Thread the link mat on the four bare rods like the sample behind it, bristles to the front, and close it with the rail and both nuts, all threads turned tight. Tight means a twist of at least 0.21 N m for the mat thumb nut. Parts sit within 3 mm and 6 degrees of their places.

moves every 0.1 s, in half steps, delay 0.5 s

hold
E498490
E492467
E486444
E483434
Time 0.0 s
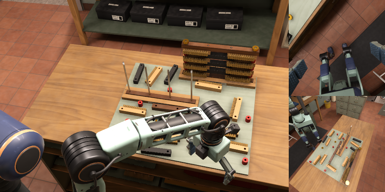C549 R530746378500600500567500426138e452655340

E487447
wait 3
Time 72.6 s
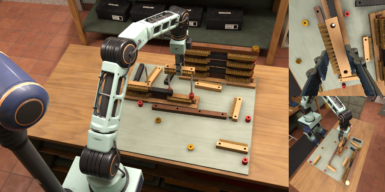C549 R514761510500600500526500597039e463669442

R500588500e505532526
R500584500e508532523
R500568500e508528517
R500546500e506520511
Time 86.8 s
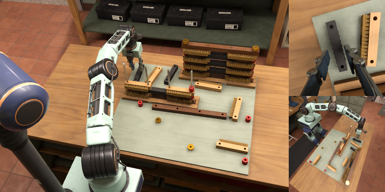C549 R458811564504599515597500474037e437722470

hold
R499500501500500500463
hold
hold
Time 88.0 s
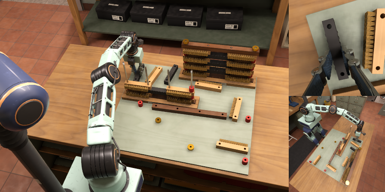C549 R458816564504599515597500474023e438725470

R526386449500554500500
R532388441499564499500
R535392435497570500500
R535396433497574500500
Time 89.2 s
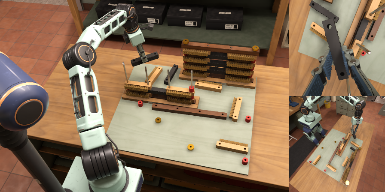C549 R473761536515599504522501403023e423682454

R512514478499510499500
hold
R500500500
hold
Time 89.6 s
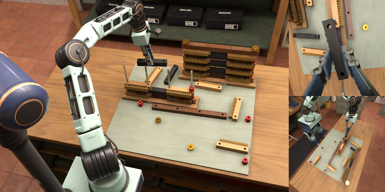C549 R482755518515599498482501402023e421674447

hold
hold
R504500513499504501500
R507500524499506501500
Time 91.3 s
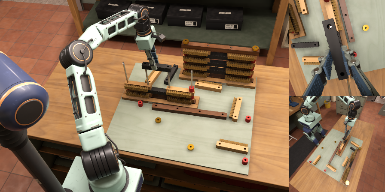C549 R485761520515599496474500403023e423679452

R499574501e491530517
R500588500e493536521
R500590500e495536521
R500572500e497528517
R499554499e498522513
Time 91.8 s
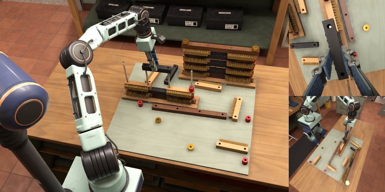C549 R485765520515599496474500403023e423680453

R499534499e500514508
R500520500501500501513
R500508500
hold
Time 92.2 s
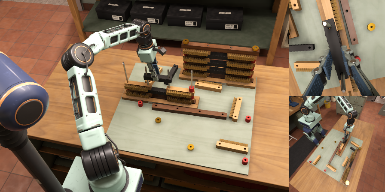C549 R485785520515599496474500403023e422688457

hold
hold
hold
R500484500
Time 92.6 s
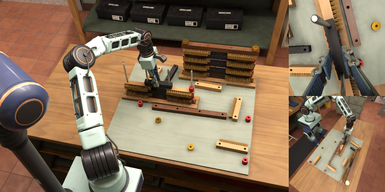C549 R485791520514599496474500403029e422690459

R500464500500498500500
R500432500501486501500
R499408499500470503500
R496392499499458504500
R487390496500450506500e513440459
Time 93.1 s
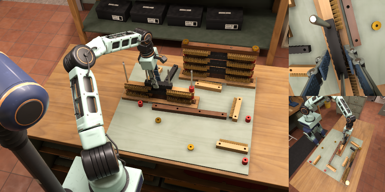C549 R485791520514599496474500403036e422690458

R468402487498444507500e502440451
R445424478497438506500
R430484476497434506500
R427546476497434506500
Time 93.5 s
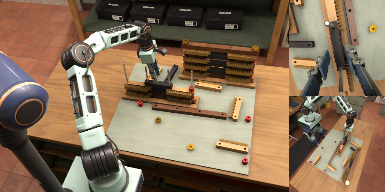C549 R485774520513599499490501401036e424679452

R437588478494434506500
R451602484494434506500
R465608487494438506500e505522526
R475608491496442504500
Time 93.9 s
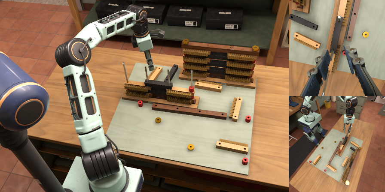C549 R476755517509600504533501406036e423666441

R483608494497448503500
R492600497497456503500
R496574499497470503500
R499548499499484501500
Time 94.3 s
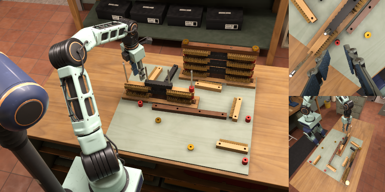C549 R464774513503600503574500433036e423667442

R500520500500494500500
hold
hold
hold
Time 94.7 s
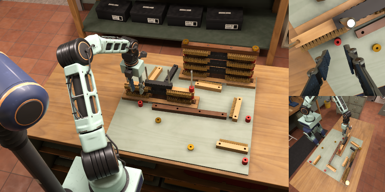C549 R460797512500600500593500464036e426675450

hold
R503520500
R506542500
R506560500
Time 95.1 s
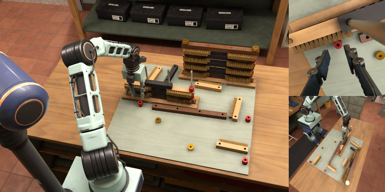C549 R460801512500600500595500468036e427676451

R504564499e501536524
R501550499
R500530500
R500514500
hold
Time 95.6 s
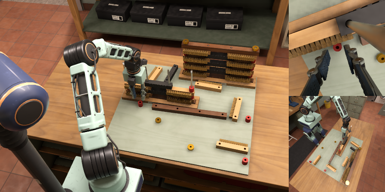C549 R461809512500600500595500468036e428681454

hold
hold
R500500500500500500464
hold
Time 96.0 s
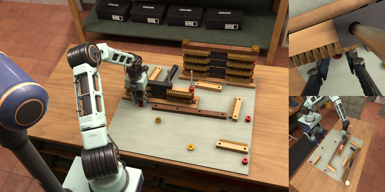C549 R461817511500600500595500468036e428685457

hold
hold
hold
hold
R500490500
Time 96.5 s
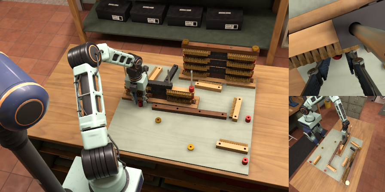C549 R461817511500600500595500468026e428685457

R500474500
R500448500
R500418500
R500396500
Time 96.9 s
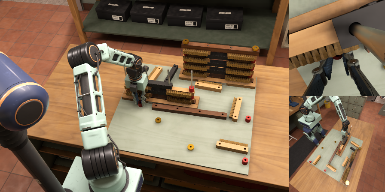C549 R461817511500600500595500468021e428685457

R496386504
R493388510499510501500e486460463
R490388518499526499500
R484398524499544499500
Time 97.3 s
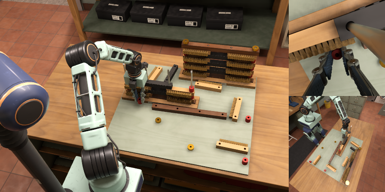C549 R462806512500600500595500468021e427679453

R481412527500560500500
R480422531499570501500
R480424534499574501500
R480426534500572500500
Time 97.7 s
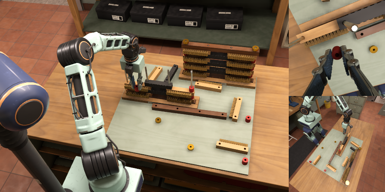C549 R460781514500600500592500460021e425669444

R477428536500570500500
R480450531500558500500
R487486521500538500500
R494510511500520500500e489516511
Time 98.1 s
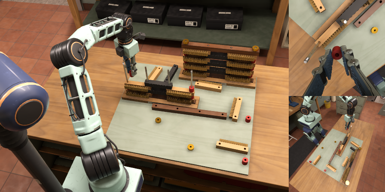C549 R456762520500600500561500421021e421668442

hold
hold
R500500500
hold
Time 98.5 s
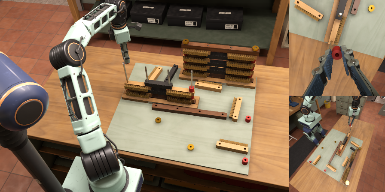C549 R452752526500600500524500403021e419671445

R494500506
R484500513
R480502517501500499500
R481504518
R487508513
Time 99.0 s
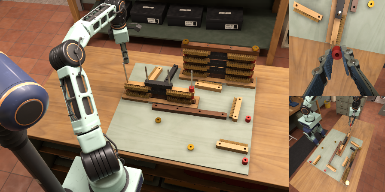C549 R452753527500600500521500402021e418673446

R494514506
R499518501
R500520500
R500520500
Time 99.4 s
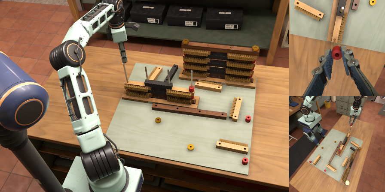C549 R449753530500600500521500402021e417675447

R500518500
R500514500
hold
hold
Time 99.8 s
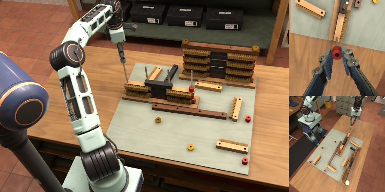C549 R448756531500600500521500402021e417676448

hold
R500514500
R500532500
R500558500
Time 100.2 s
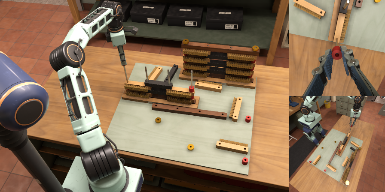C549 R448760531500600500521500402021e417677448

R500576500
R500590500
R500592500e490538521
R501576501501502501500e493534518
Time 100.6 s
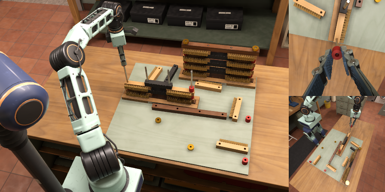C549 R448762531500600500521500402021e416678449

R500556500
R500536500
R500522500500500500513
R500508500
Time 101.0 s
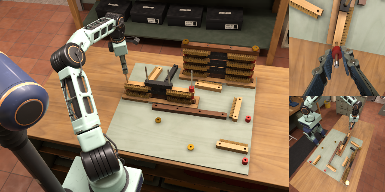C549 R448779531500600500521500402021e415684453

hold
hold
R500500500
hold
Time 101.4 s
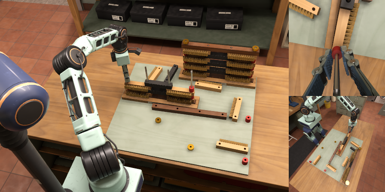C549 R448791531500600500520500402021e414688455

hold
R500484500
R500462500
R500430500
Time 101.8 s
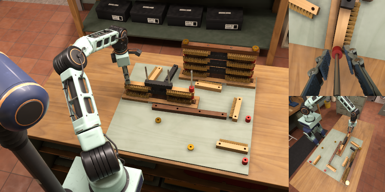C549 R448791531500600500520500402034e414688455

R500406500
R500392500
R500386500
R508388506e514476489
R520400514500498500500e523492503
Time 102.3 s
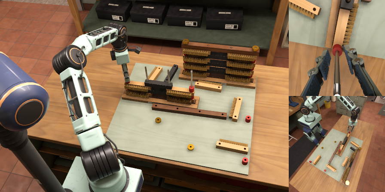C549 R448783531500600500520501402034e415684453

R541456536499488499500
R560518553500478497520
R561568557500466494500
R554590550503456492500
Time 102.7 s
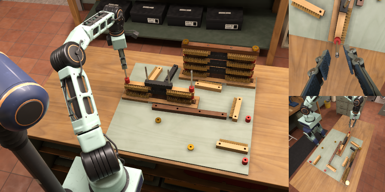C549 R448758531500600501520501402034e418677448

R546600544506450492500
R543602542507448493500
R545606540507448493500
R545606540509450492500
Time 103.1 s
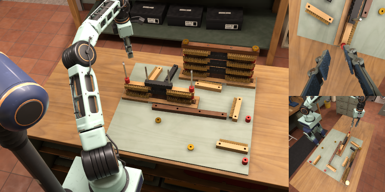C549 R461760542503600501539500408048e427685457

R542600537509454494500
R538592536507462496500
R529570527506474497500
R517546517504484499500
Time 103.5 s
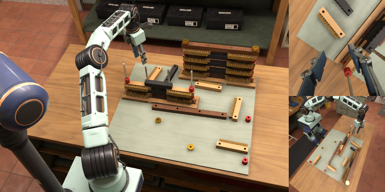C549 R469780549507600506567500426054e434697463

R508522509
hold
hold
hold
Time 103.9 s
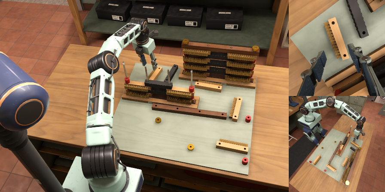C549 R477798557508599512585500447055e441709468

R500520500500498500500e492512500
R500542500
R499562499
R500564500501498499500
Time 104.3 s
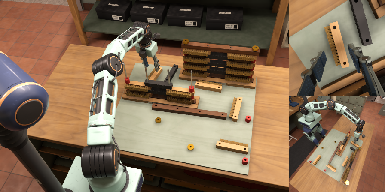C549 R478801558507599514586500450055e442711468

R501552499
R500532500
hold
R500502500
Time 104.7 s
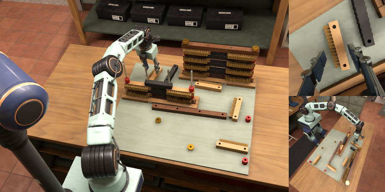C549 R478811557507599513587500451054e442715469

hold
hold
R500500500500500500460
R500500500500500500460
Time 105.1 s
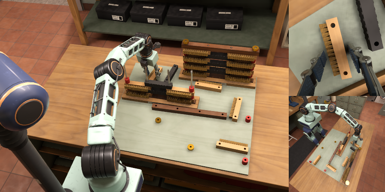C549 R478817557508599514587500451055e442719470

R500500500500500500460
R500500500500500500460
R500500500500500500490
R500500500500500500490
R500498500500500500490
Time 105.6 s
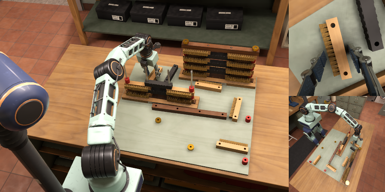C549 R478817557508599514587500451048e442719470

R500482500
R500460500
R501426496
R504398493
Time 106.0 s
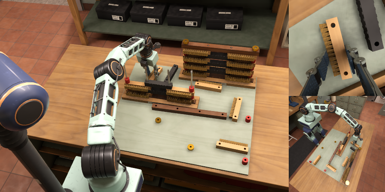C549 R478817557508599514587500451039e442719470

R512382483500492500500
R517386472497480500500
R527390459499458501500e509414466
R533398451499440501500
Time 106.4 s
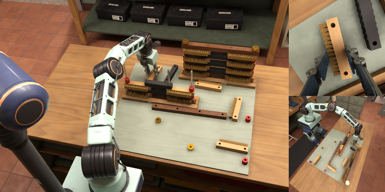C549 R478811557508599514587500451039e441713469

R536404448500432500500
R537408447499426499500
R536416445497424500500
R536424445497424500500
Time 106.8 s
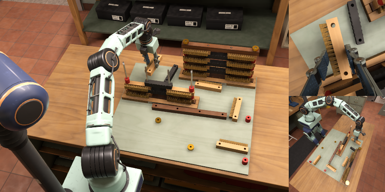C549 R481786553506599515592500462039e441695463

R542434440499424501500
R548446431499424501500
R555464422499424501500
R559482412500424500500e536472465
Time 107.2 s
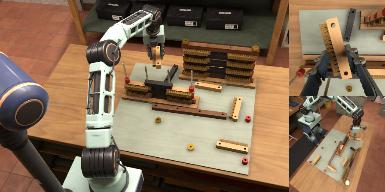C549 R489765541498599517599499513039e449679453

R562500409500430500500
R559510412499438499500
R548512431499454499500
R530508457500474500500
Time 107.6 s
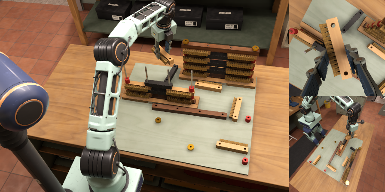C549 R498752527490599512576500565039e459670444

R512504480497488500500
R503502494
hold
hold
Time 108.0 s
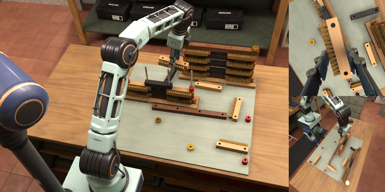C549 R511752508485599506536500593039e465666437

R503500514501498501500
R504502527501496501500
R505504528
R503506523
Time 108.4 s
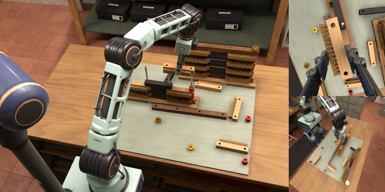C549 R514753504485599504528501596039e467666437

R503510511
R501516504
R501520501
R500518500
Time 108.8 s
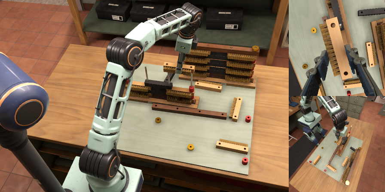C549 R514753508484599504526501597039e469669440

R500518500
R500516500
R500512500
R500508497500498500500
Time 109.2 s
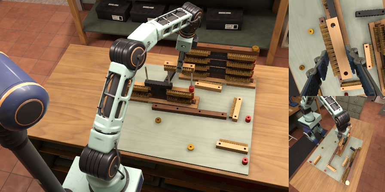C549 R515756510484599504526500596039e469671441

R500504500
R500498500
hold
hold
